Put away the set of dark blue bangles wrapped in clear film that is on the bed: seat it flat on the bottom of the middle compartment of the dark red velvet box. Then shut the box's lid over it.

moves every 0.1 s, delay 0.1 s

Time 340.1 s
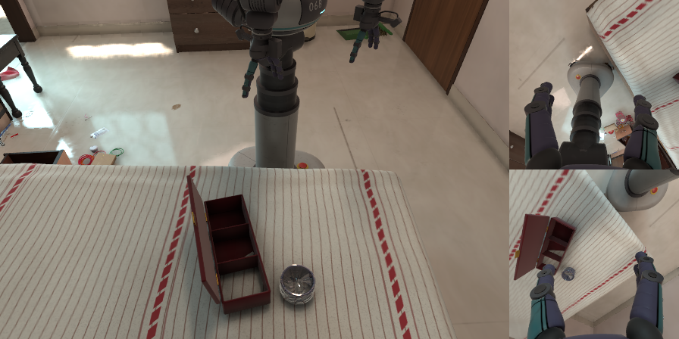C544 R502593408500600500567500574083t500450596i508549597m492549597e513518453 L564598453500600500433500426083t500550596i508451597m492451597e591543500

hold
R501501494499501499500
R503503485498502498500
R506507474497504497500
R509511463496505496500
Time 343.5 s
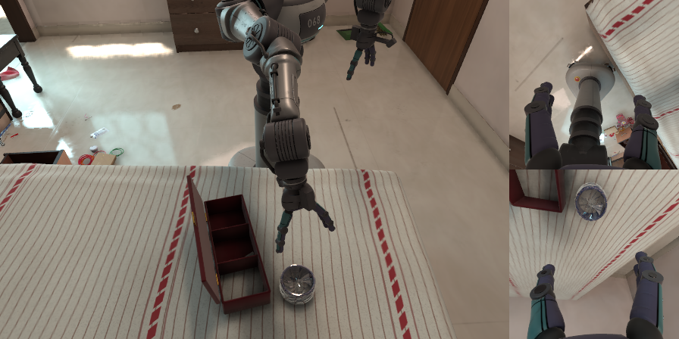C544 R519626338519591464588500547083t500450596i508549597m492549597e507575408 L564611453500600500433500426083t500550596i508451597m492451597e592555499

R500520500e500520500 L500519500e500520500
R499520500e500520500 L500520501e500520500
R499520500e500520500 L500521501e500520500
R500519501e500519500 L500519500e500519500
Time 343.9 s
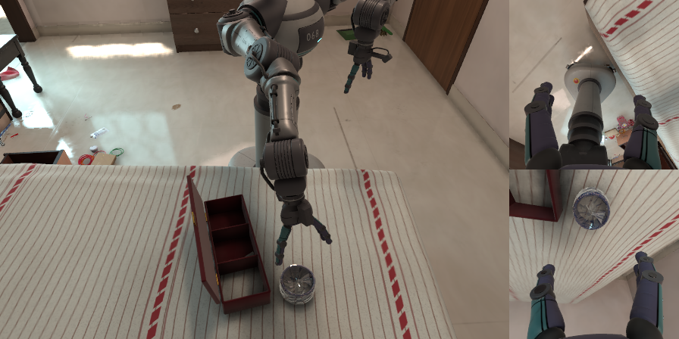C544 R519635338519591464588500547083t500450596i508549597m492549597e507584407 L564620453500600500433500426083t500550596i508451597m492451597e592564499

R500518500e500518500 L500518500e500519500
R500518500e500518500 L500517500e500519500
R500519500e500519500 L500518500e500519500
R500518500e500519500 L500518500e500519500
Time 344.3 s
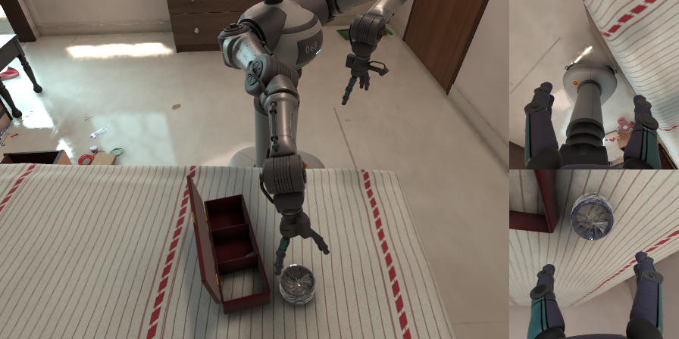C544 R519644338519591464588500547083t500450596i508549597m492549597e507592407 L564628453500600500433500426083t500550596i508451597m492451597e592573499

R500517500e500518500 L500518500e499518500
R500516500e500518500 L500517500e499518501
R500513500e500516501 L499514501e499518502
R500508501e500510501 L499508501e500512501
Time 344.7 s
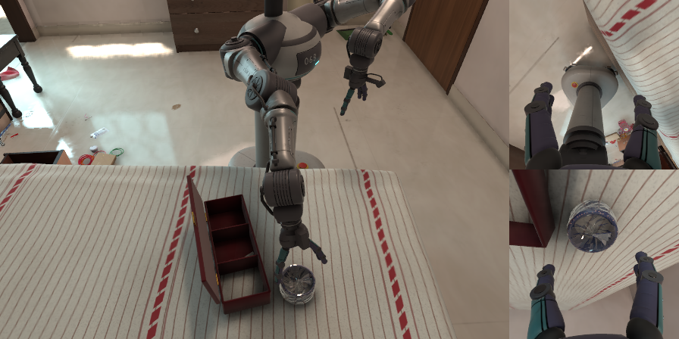C544 R519652338519591464588500547083t500450596i508549597m492549597e507600407 L564636453500600500433500426083t500550596i508451597m492451597e592581499

L500502500
R500500500
hold
hold
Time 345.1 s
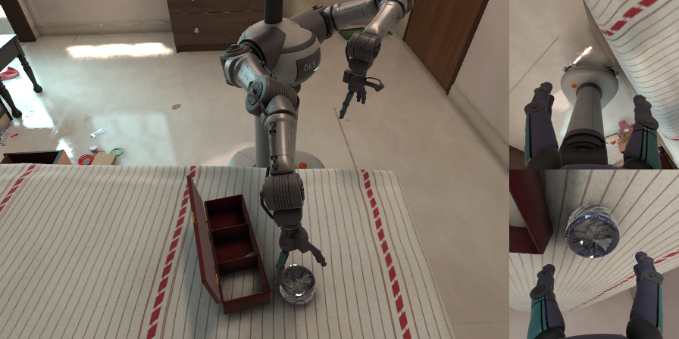C544 R519654338519591464588500547083t500450596i508549597m492549597e507603408 L564638453500600500433500426083t500550596i508451597m492451597e591584500

hold
R499509502
R499519503
R500521502
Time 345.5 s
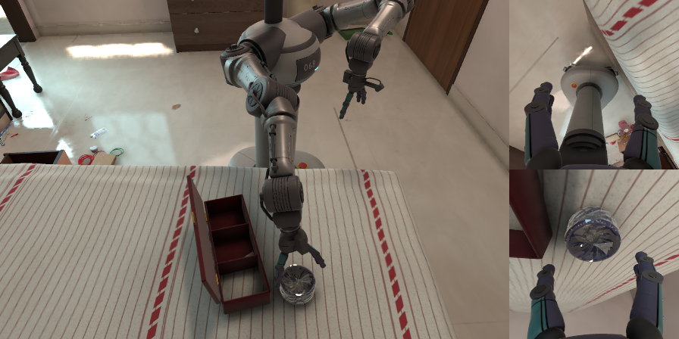C544 R519656338519591464588500547083t500450596i508549597m492549597e507603408 L564638453500600500433500426083t500550596i508451597m492451597e591584500

R499518501
R499513501
R500508500
hold
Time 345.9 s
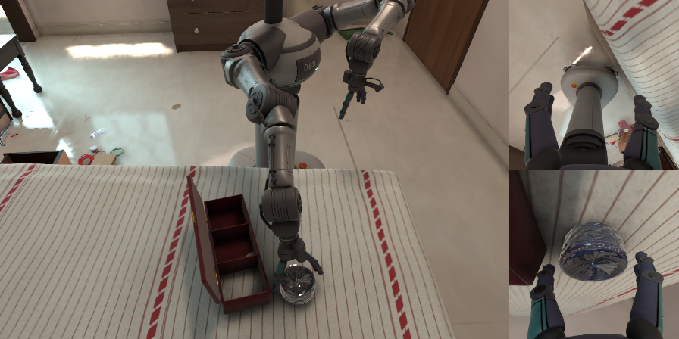C544 R519663339519591464588500547083t500450596i508549597m492549597e507607407 L564638453500600500433500426083t500550596i508451597m492451597e591584500

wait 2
Rt500503500i500497500m500497500
Rt500507500i500493500m500493500
Rt500510500i500490500m500490500
Rt500511500i500489500m500489500
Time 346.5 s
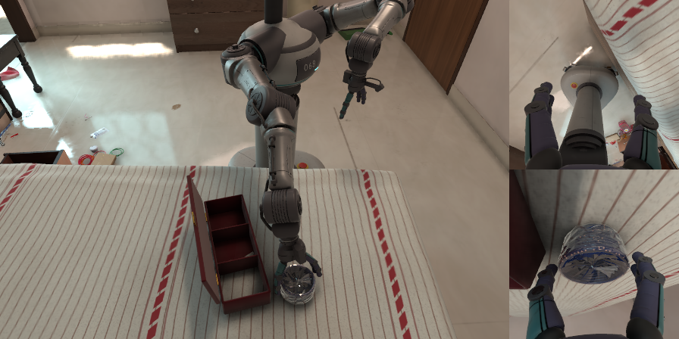C544 R519664339519591464588500547078t500455596i508544597m492544597e507608407 L564638453500600500433500426083t500550596i508451597m492451597e591584500

Rt500509500i500490500m500490500
Rt500504500i500501500m500496500
Rt500500501i500499500m500499500
Rt500507502i500494501m500495501
Rt500513502i500488501m500490501
Rt500514501m500489501
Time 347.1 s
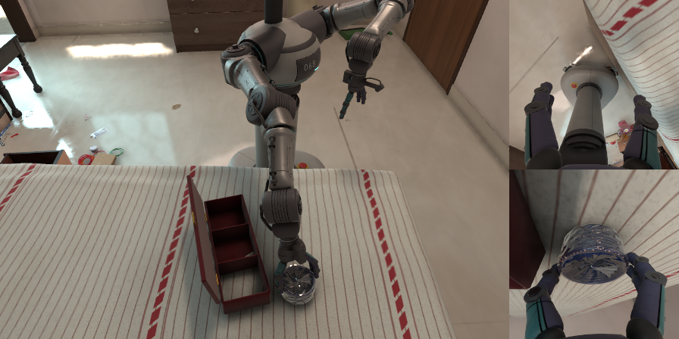C544 R519664339519591464588500547067t500460597i508539597m492538597e507608407 L564638453500600500433500426083t500550596i508451597m492451597e591584500

R499496502500502500500t500515500i500487500m500487500
R498487504500505500500t500515500
R496477509500511500500
R492468516500519500500m500489500
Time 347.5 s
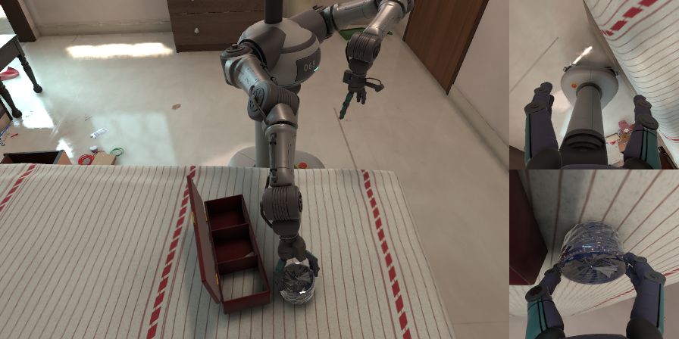C544 R519661340518591463590500544065t500461597i508537597m492536597e508604408 L564638453500600500433500426083t500550596i508451597m492451597e591584500

R485466522500525501500
R477470524500528501500e519467523
R469479523501528500500e513477519
R461489520500529500500e506485512
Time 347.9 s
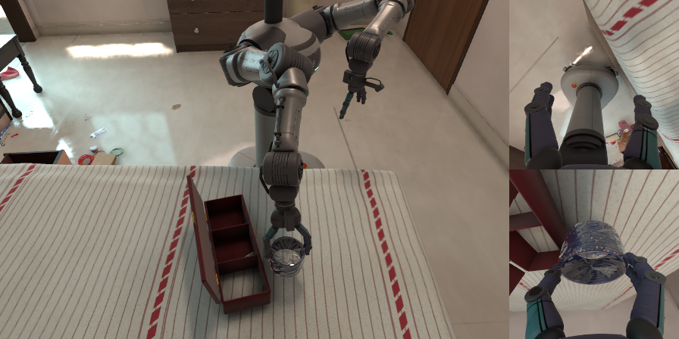C544 R512648348504591459599501511065t500461597i508537597m492536597e515588416 L564638453500600500433500426083t500550596i508451597m492451597e591584499

R458497518500529500500e503493506
R460501517500527500500e502498502
R468503514500522500500
R477502511501515500500
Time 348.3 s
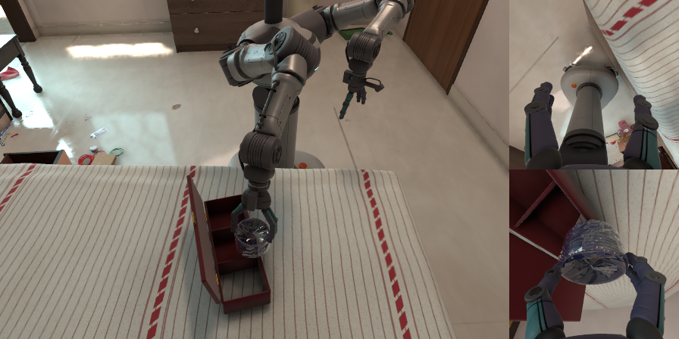C544 R495646356487591461595500468065t500461597i508537597m492536597e517583420 L564638453500600500433500426083t500550596i508451597m492451597e591584499

R485501508501510500500
R491500506500506500500
R496500503500503500500
hold
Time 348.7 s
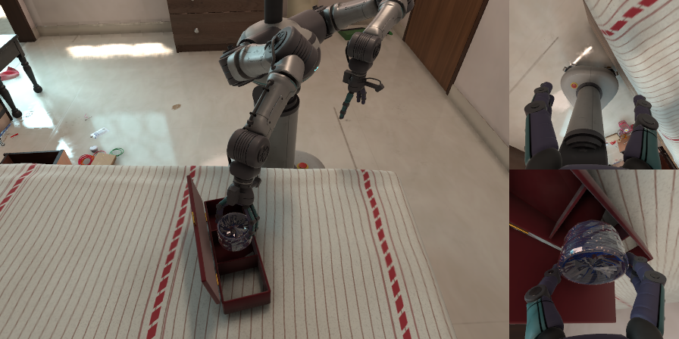C544 R487646360481592465588500453065t500461597i508537597m492536597e517583420 L564638453500600500433500426083t500550596i508451597m492451597e591584499

hold
hold
R498507500
R496515500499500501500
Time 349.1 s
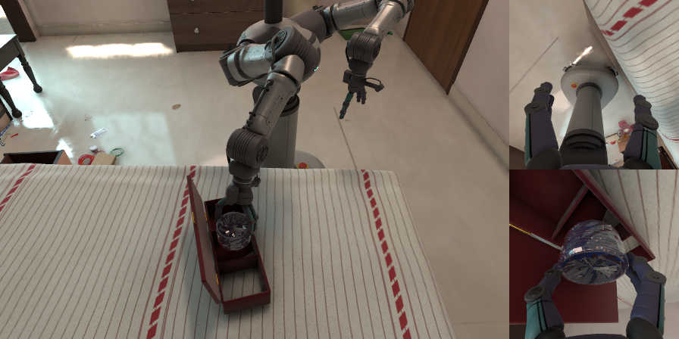C544 R487647360481592465588500452065t500461597i508537597m492536597e517583420 L564638453500600500433500426083t500550596i508451597m492451597e591584499

R496520499
R498521500
R499521500
R498520500
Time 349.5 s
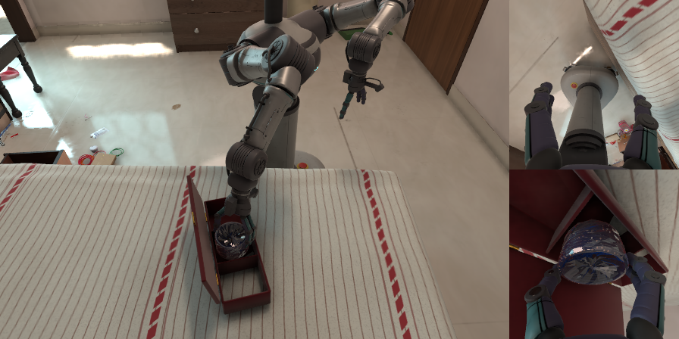C544 R486656360480591464588501452065t500461597i508537597m492536597e516586417 L564638453500600500433500426083t500550596i508451597m492451597e591584499

R499515500e498509494
R500510500e500507497
R500507500e499505497
R500505500e499503498
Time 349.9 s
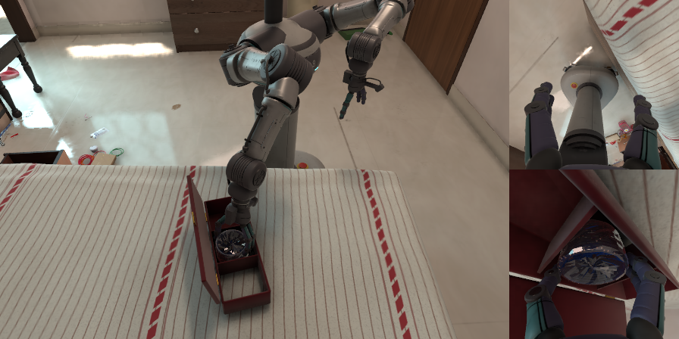C544 R485662360480591464588501452065t500461597i508537597m492536597e515590415 L564638453500600500433500426083t500550596i508451597m492451597e591584499

R500503500e499501499
R500501500e500502499
hold
hold
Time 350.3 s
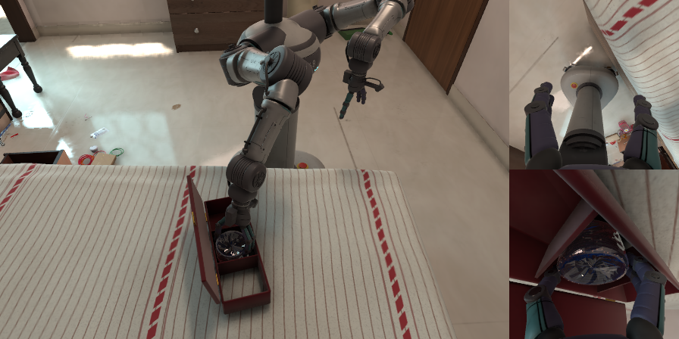C544 R485663359480591464588500452065t500460597i508537597m492536597e514591415 L564638453500600500433500426083t500550596i508451597m492451597e591584499

Rt500512501i500491501m500491501
Rt500504500i500497500m500497500
R500500500t500499500i500501500m500501500
R500499500
Rt500499500i500501500m500501500
R500497501i500501500m500501500
R500490501t500499500i500502500m500502500
R500482500
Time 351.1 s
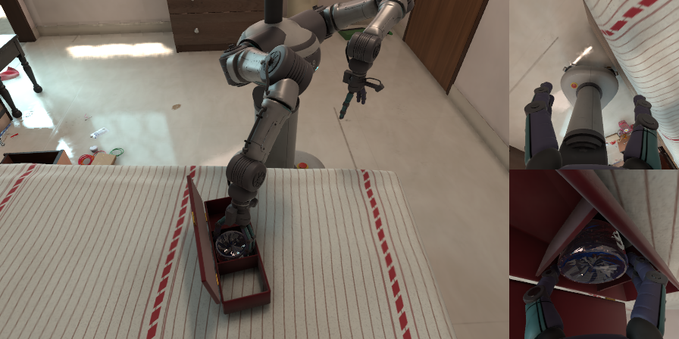C544 R485662360480591464588501452069t500458596i508539597m492538597e515590415 L564638453500600500433500426083t500550596i508451597m492451597e591584499

R500481500
R500484500m500501500
R500488500t500501500m500501500
R500493500
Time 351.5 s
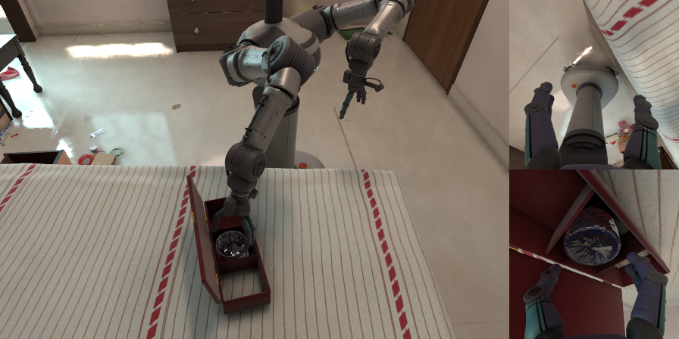C544 R485654359480591464588500452071t500457596i508540597m492540597e515587417 L564638453500600500433500426083t500550596i508451597m492451597e591584499

R499496500m500501500
hold
hold
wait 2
R501495500502497501500t500502500i500498500m500499500
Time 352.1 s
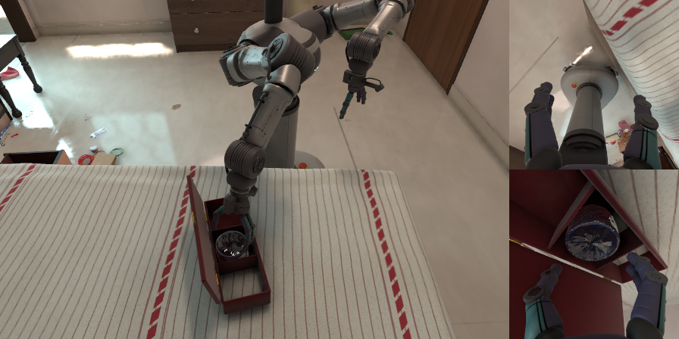C544 R485653359480591464588501452071t500458596i508540597m492541597e516586418 L564638453500600500433500426083t500550596i508451597m492451597e591584499

R501490500504493502500t500505500i500495500m500495500
R501484500507490504500t500508500i500492500m500492500
R501479500509488505500t500511500i500489500m500490500
R501477500510487506500i500488500m500489500
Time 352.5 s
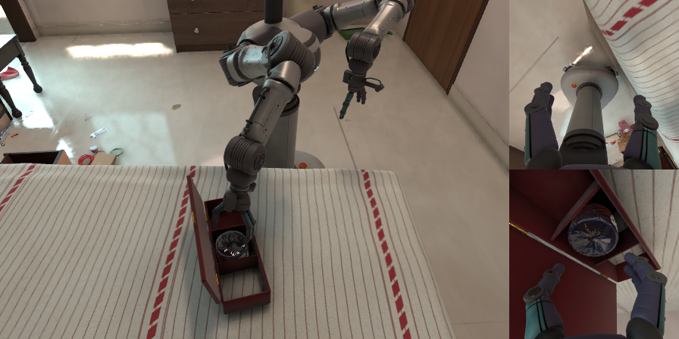C544 R486649359480593468591506460063t500462596i508536597m492537597e515585418 L564638453500600500433500426083t500550596i508451597m492451597e591584499

R500477499510486506500t500506500i500495500m500490500e500498501
R498478498510485506500t500505500i500495500m500495500
R495479498510485507500t500505500i500497500m500496500
R491481498510486507500t500498500i500496500m500497500
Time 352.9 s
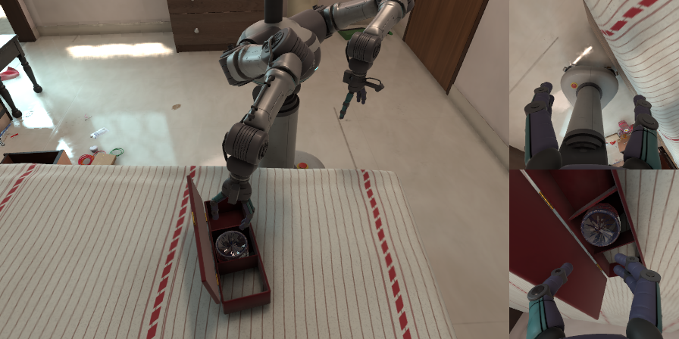C544 R485639359477595478596519482044t500471596i508527597m492526597e515583418 L564638453500600500433500426083t500550596i508451597m492451597e591584499

R487482497510486506500t500505499i500491499m500492499
R484484496510486506500t500502500i500499500m500499500
R483487495510486506500t500506499i500497499m500497499
R485491496508488505500t500501500i500503500m500503500
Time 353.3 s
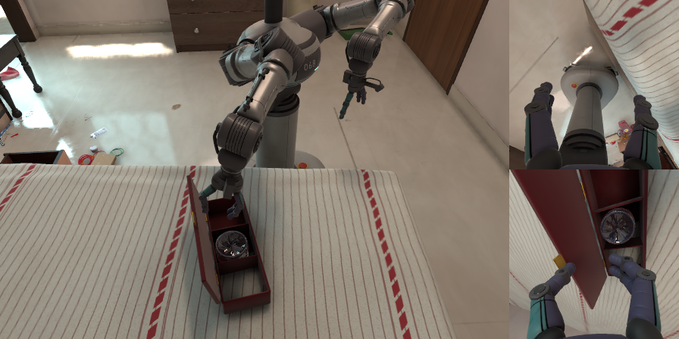C544 R480631358472595487595530507035t500475596i508521596m492521597e509583416 L564638453500600500433500426083t500550596i508451597m492451597e591584499

R487495497506491504500
R484498496504495502500
R480502495
R484510496
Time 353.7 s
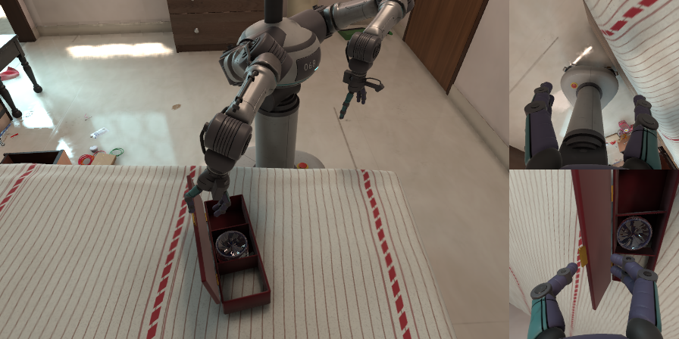C544 R473629356467594492591534523036t500476596i508523596m492523597e503584413 L564638453500600500433500426083t500550596i508451597m492451597e591584499

R492517498
R502519501
R511517503
R519510505e518503504
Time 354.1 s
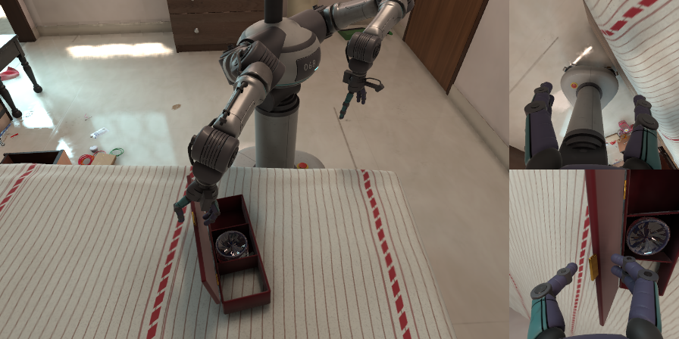C544 R470635355468594492591533523036t500476596i508523596m492524597e501587411 L564638453500600500433500426083t500550596i508451597m492451597e591584499

R524504506500500501500
R528503507499500505500
R530506507498500508500
R529511507497500510500
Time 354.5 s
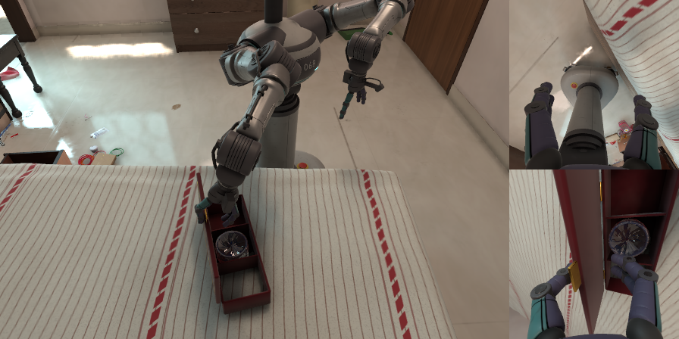C544 R479638358464593491590537523036t500476596i508523596m492524597e510588414 L564638453500600500433500426083t500550596i508451597m492451597e591584499

R526515507497500511500
R520515505498500510500
R514513504498500509500
R510513503498500508500
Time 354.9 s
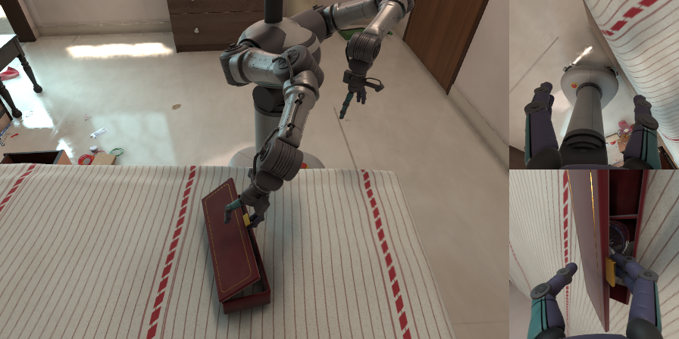C544 R490644360451586488583551521037t500476596i508524596m492524597e522594418 L564638453500600500433500426083t500550596i508451597m492451597e591584499

R509513502498500507500
R508513502498500506500
R507512502499500506500
R506512502499500504500
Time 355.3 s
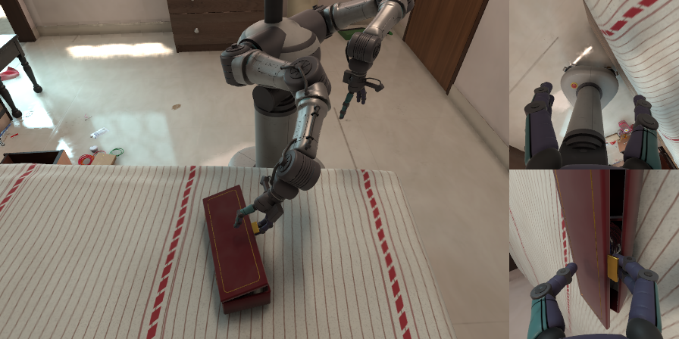C544 R494650361441580485577560519037t500476596i508524596m492524597e527600420 L564638453500600500433500426083t500550596i508451597m492451597e591584499

R504512501499500502500
R502509501
R501506500
R501505500
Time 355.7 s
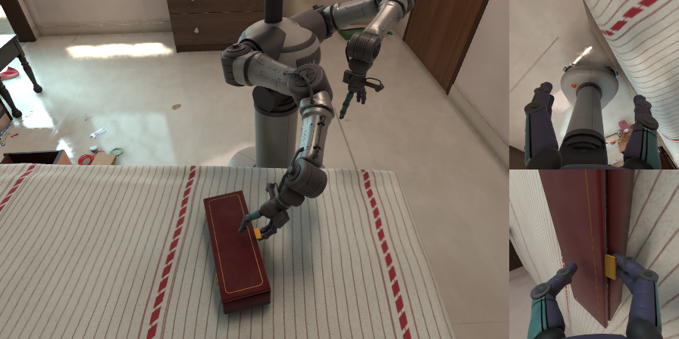C544 R496655362438577484575564519037t500476596i508524596m492524597e529604421 L564638453500600500433500426083t500550596i508451597m492451597e591584499

R500505500
hold
hold
hold
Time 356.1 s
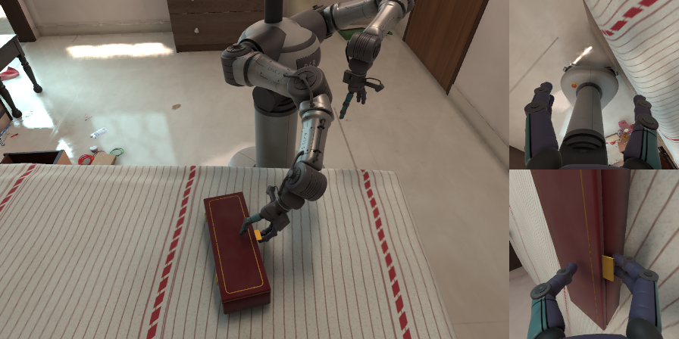C544 R496657362438577484575564519037t500476596i508524596m492524597e529606421 L564638453500600500433500426083t500550596i508451597m492451597e591584499

R508499502t500496500i500504500m500503500
R517498505t500493500i500507500m500507500e508504507
R521494506t500490500i500510500m500510500
R521490505t500489500i500511500m500512500
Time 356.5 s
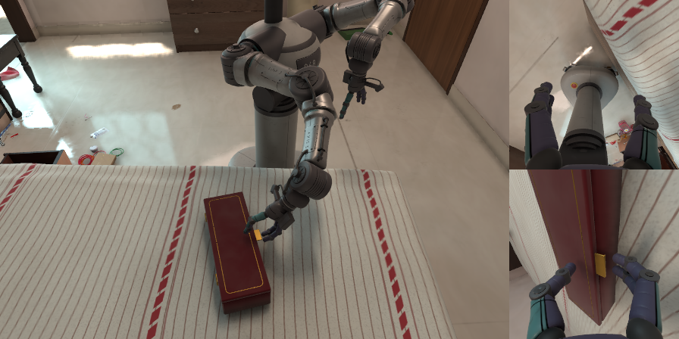C544 R500656363438577484575564519042t500473596i508526597m492526597e530606422 L564638453500600500433500426083t500550596i508451597m492451597e591584499

R516484504501500498500t500488500i500512500m500512500
R510478503502500495500t500488500i500512500m500512500
R507470502502500493500t500489500i500512500m500512500
R507464502502500492500t500491500i500509500m500509500
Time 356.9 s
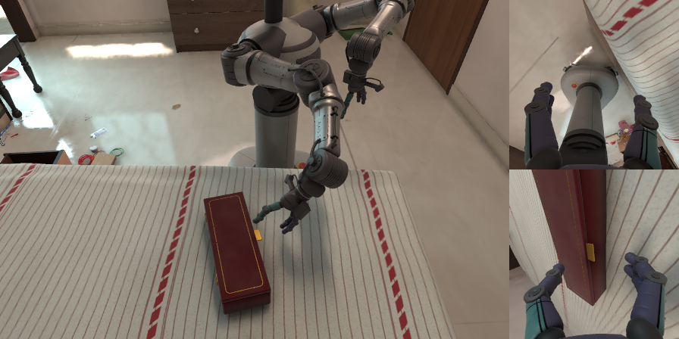C544 R507650365441579485577561520069t500459596i508540597m492540597e532602425 L564638453500600500433500426083t500550596i508451597m492451597e591584499

R506462502502500492500t500494500
R505464501502500492500i500502500m500502500
R504472501501500494500
R503481501501500496500
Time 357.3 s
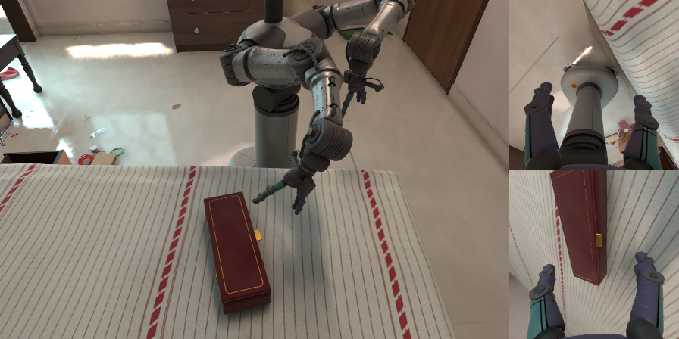C544 R510634365451586488584551521083t500450596i508549597m492549597e529591426 L564638453500600500433500426083t500550596i508451597m492451597e591584499

R502490500
hold
hold
hold
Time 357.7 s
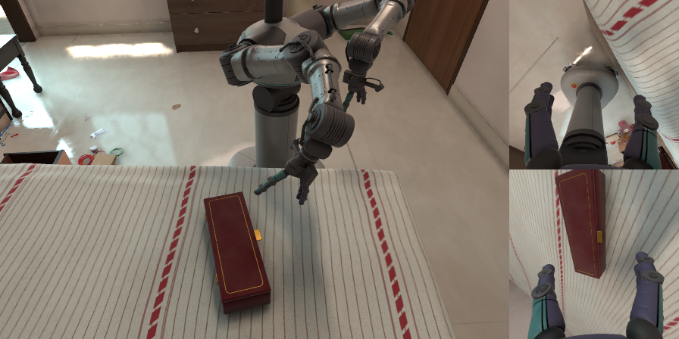C544 R511629365454588489585547522083t500450596i508549597m492549597e527588426 L564638453500600500433500426083t500550596i508451597m492451597e591584499

hold
hold
hold
hold
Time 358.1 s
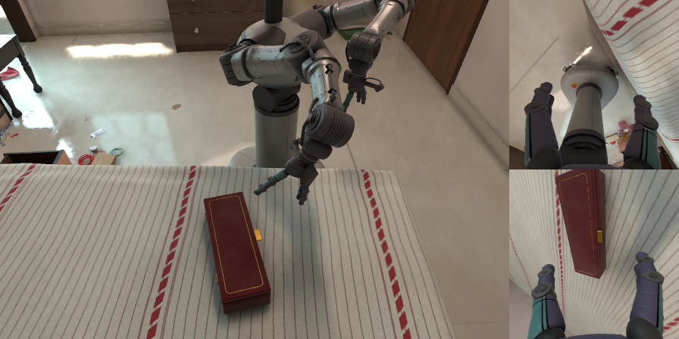C544 R511629365454588489585547522083t500450596i508549597m492549597e527588426 L564638453500600500433500426083t500550596i508451597m492451597e591584499

hold
hold
hold
hold
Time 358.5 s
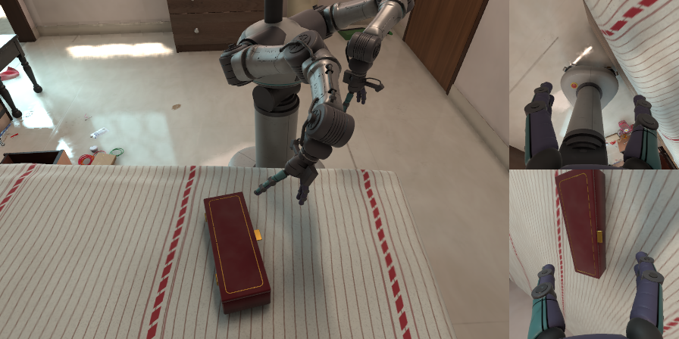C544 R511629365454588489585547522083t500450596i508549597m492549597e527588426 L564638453500600500433500426083t500550596i508451597m492451597e591584499

done
